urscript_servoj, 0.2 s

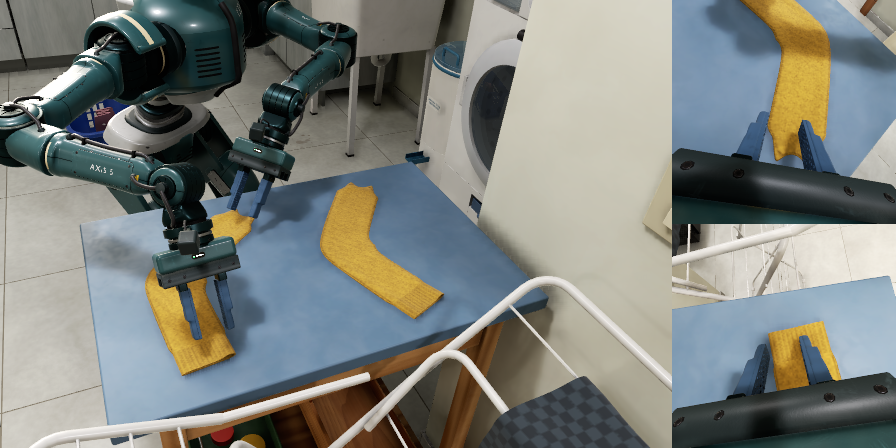R joints 86 78 -86 87 65 -65 47, 532 -564 864, 47 -31 -83, -53 -85 1, 38. L joints 89 -15 -92 69 94 -48 -6, 395 -303 866, 1 -65 -76, -100 -2 0, 38. Torso joints 266. Base. Camera 945 -1002 1494, -36 71 -60, 87 49 5
servoj([1.5050, 1.3585, -1.5078, 1.5178, 1.1271, -1.1412, 0.8128]) # right
rq_move(168) # right
servoj([1.5503, -0.2683, -1.6017, 1.2039, 1.6321, -0.8395, -0.1095]) # left
rq_move(168) # left
set_torso([0.266])
set_base([0.000, 0.000, 0.0000])

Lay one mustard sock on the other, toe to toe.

servoj([1.4605, 1.3399, -1.5214, 1.4977, 1.1093, -1.0878, 0.8389]) # right
servoj([1.5075, -0.2778, -1.6274, 1.1877, 1.6053, -0.8113, -0.1185]) # left
set_base([0.000, 0.000, 0.0003])
